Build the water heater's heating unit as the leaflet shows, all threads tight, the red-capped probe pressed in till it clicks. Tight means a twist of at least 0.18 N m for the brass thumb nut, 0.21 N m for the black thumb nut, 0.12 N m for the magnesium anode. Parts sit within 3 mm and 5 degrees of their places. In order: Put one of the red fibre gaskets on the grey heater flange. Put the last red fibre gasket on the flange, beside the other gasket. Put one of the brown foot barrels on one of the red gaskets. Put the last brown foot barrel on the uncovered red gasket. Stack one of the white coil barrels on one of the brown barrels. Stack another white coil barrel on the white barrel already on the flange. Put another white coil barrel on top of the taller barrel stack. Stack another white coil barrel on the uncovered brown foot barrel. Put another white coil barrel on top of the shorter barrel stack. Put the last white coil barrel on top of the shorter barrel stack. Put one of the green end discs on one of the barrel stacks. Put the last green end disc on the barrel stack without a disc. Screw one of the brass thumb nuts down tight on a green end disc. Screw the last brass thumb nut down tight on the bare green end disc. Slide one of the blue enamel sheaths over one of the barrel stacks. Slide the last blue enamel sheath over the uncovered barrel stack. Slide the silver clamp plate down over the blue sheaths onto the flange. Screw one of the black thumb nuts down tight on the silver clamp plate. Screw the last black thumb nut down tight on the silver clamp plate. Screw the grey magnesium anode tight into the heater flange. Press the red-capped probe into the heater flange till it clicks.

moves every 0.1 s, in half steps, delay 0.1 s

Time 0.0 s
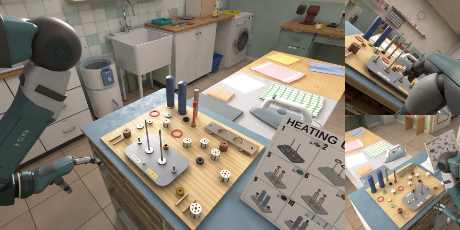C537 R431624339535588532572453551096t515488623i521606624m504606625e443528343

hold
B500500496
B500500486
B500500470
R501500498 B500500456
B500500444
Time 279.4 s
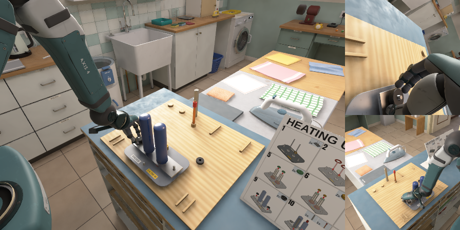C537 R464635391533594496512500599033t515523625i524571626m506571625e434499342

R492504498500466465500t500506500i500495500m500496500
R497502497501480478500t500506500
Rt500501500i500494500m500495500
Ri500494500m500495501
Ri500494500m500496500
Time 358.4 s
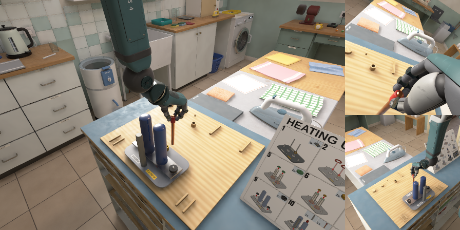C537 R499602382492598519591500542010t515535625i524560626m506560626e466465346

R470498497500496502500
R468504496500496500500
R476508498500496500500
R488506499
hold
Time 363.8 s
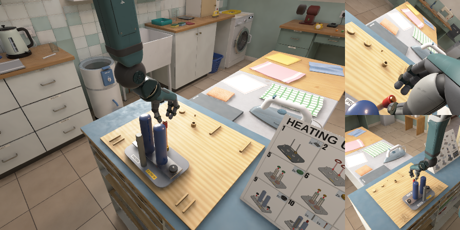C537 R492601382497600504578500563025t515527624i524567625m506567625e462462347

Rt500506500i500495500m500496500
hold
Rt500506500i500494500m500496500
Rt500505500i500494500m500496500
Rt500504500i500494500m500496500
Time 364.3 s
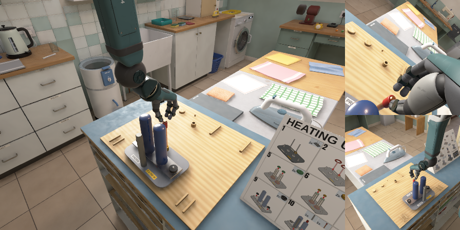C537 R492601382496600504578500563014t515533624i524561626m506562625e462462348

Rt500504500i500494500m500495500
Rt500505500i500494500m500495500
Rt500505500i500494500m500495500
Rt500505500m500495500
Rt500504500i500497499m500495500
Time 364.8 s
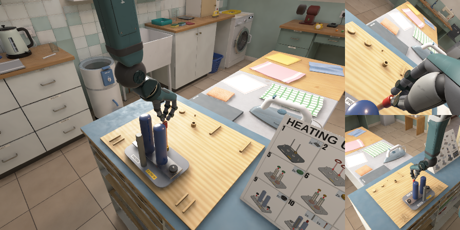C537 R492601382496600504578500563000t515540625i524552626m506555625e462462348

Rt500504499i499497499m500499500
R500508500t501508497i499496498m500498498
R500514500
R500516500t501504499i499498499m500499499
R500514500
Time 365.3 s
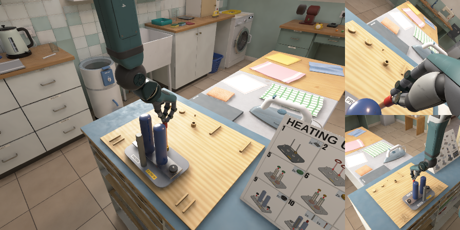C537 R492603382497600504578500563000t515543624i524551625m507552624e463463348

R499518498t501507498i499496499m499498500
R499522498t501512495i498493497m499495498
R499526498i498492497
R499530498
hold
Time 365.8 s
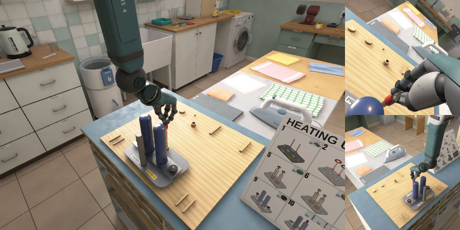C537 R492605382497600505578499563000t515546623i524552626m506553625e464465349

hold
Rt501509497
hold
hold
R499512498
R499504498
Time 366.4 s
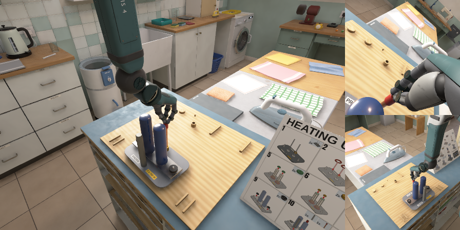C537 R492605382497600505578499563000t515546623i525552626m506552624e464466349

R500496500
R502490500500500500500
Rt501502498i499498498m500500499
Rt500490501i501510501m501509501
Rt500482501i501517501m501515501
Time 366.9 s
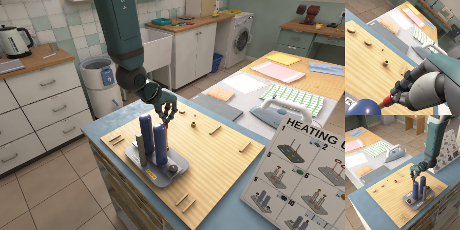C537 R492603382497600504578500563000t515545623i524551625m506552624e463464348

R500500500t500482501i500515500m500514501
hold
Rt500495500m500503500
hold
R500502500
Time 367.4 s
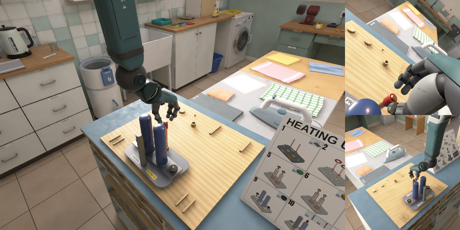C537 R492603382497600504578500563026t515526624i524568625m506568625e463464348

R500510500
R500520500
R500524500
R500522500
hold
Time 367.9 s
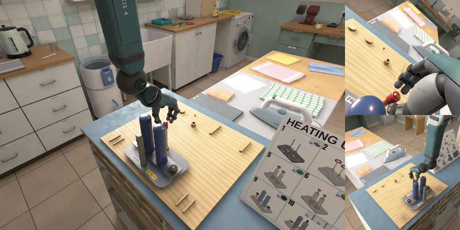C537 R492606382497600504578500563027t515526624i524568625m506568625e464467349

R500504500
hold
Rt500505500i500495500m500495500
hold
Rt500505500i499495500m500495500
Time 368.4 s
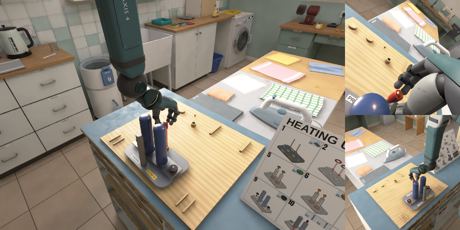C537 R492608382497600504578500563023t515528624i524565625m506565625e464469350

Rt500504500i499495500m500495500
Rt500504500i500495500m500495500
Rt500504500i500495500m500495500
Rt500499500i500500499m500495500
Rt500504499i499498499m500498499
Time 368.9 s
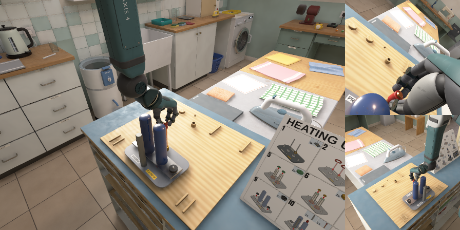C537 R492608382497600504578500563012t515532625i524560626m507559626e464469350

Rt501510497i499496499m500497498
hold
hold
Rt501510497i499495498m499496498
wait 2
R500496500
R500494500
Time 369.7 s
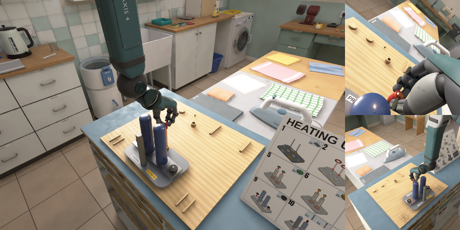C537 R492608382497600504578500563011t515533624i524559625m506558625e464469350

Rt501511497i499494498m500496498
Rt501512496i499493498m500495498
Rt501513496
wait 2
R500500498
R500504498t501510497i499495498m500496498
R500504498t500503499i500498499m500499499
Rt500499500i500501500m500501500
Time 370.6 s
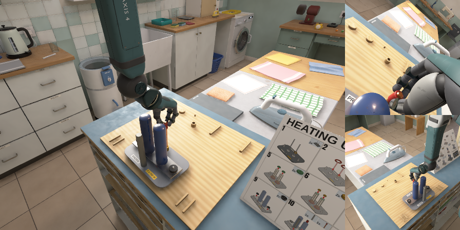C537 R492608382497600504578500563010t515533624i524559625m506558625e465469350

Rt500497500i500503500m500503500
Rt500495500i500505500m500505500
Rt500492500i500508500m500510500
Rt500495500m500507500
Rt500498500i500503500
hold
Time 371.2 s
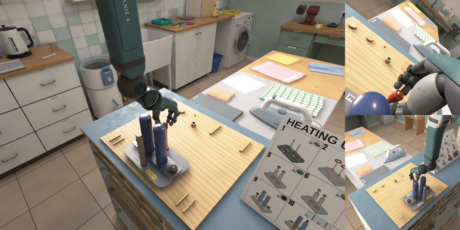C537 R492609381497600504578500563027t515526624i524567625m506567625e465469350

hold
R502468499t500494500i500506500m500506500
R507434498t500484500i500516500m500517500
R519408497498500500500
R531400493497500497500m500510500
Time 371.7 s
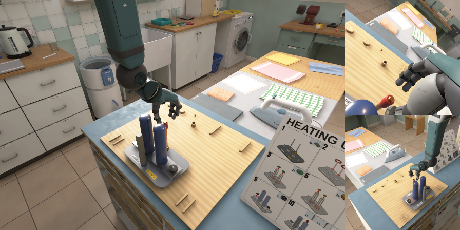C537 R493600381497600504578500563047t515516624i524578626m506579625e463463347

R539396493497500497500t500496500
R543400492495500497500t500498500
R542422490
R535446490496502499500
R522472493498502500500
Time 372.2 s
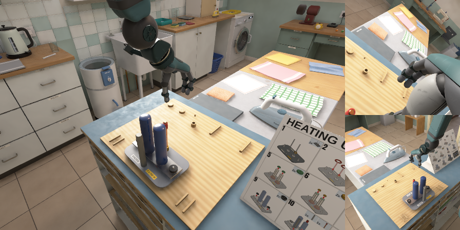C537 R503576379500600500578500562060t515509624i524584625m506584625e456444336

hold
hold
hold
hold
hold
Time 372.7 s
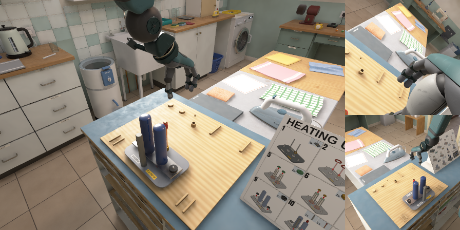C537 R505574378500600500578500562060t515509624i524584625m506584625e455442334

hold
hold
hold
hold
hold
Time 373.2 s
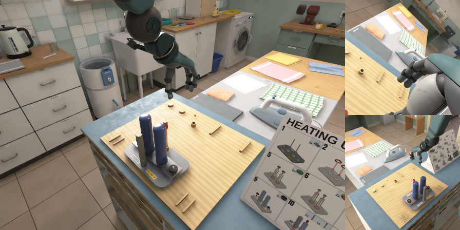C537 R505574378500600500578500562060t515509624i524584625m506584625e455442334

done
